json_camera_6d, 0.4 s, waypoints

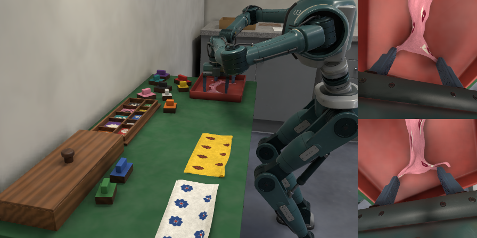R 222 -193 1636, -1 92 38, -88 -19 44, 77. L 160 -124 1475, -1 92 40, 99 6 -11, 82. Base. Camera 490, 0 -92 -40
{"right": {"position": [0.222, -0.193, 1.636], "rotation": [-0.476, 0.333, -0.814, -0.879, -0.186, 0.438], "gripper": 0.077}, "left": {"position": [0.160, -0.124, 1.475], "rotation": [0.128, -0.398, 0.909, 0.992, 0.057, -0.114], "gripper": 0.082}, "base": [0.000, 0.000, 0.000]}

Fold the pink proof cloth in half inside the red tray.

{"right": {"position": [0.219, -0.173, 1.648], "rotation": [-0.461, 0.344, -0.818, -0.887, -0.166, 0.430], "gripper": 0.083}, "left": {"position": [0.161, -0.111, 1.480], "rotation": [0.131, -0.395, 0.909, 0.991, 0.042, -0.125], "gripper": 0.082}, "base": [0.000, 0.000, 0.000]}
